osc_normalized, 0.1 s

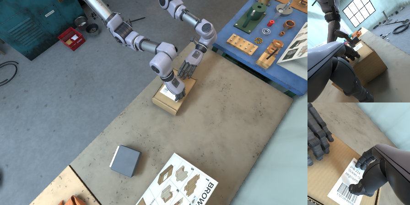R 669 -198 95, -12 -2 -99, 97 22 -12, 47, tips 15 14 124, 23 75 125, 5 79 125, -14 80 121, -35 80 110. L 622 -47 63, 4 -40 -91, -7 91 -41, 96, tips 15 12 123, 26 -101 125, 5 -106 125, -16 -106 122, -40 -102 103. Base. Camera 843 -496 802, -28 22 -93, 72 69 -5

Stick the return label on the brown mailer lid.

[0.012, -0.047, 0.004, -0.002, 0.001, -0.005, -0.10, 0.000, 0.000, 0.000, 0.000, 0.007, 0.000, 0.000, 0.000, 0.000, 0.000, 0.000, 0.000, 0.000, 0.000, 0.000, 0.000, 0.000, 0.000, 0.000, 0.000, 0.000, -0.79, 0.000, 0.000, 0.000, 0.000, 0.000, 0.000, 0.000, 0.000, 0.000, 0.000, 0.000, 0.000, 0.000, 0.000, 0.000, 0.000, 0.000, 0.000]
